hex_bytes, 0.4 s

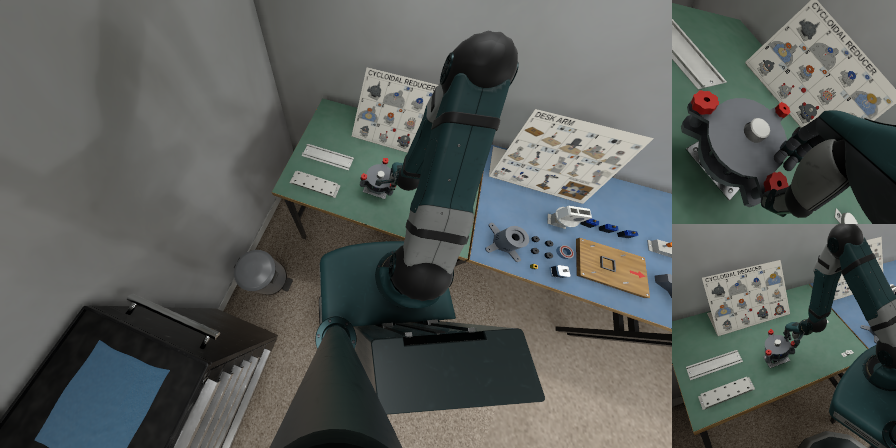R 231 799 495, 0 100 0, 19 0 98, 34, tips 11 20 125, 21 69 125, 4 69 125. Base. Camera 927, 0 93 36, 100 0 0

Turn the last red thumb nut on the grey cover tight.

7FD67D80A7FC7F7802B168077FD7FE800800800800800800800800800
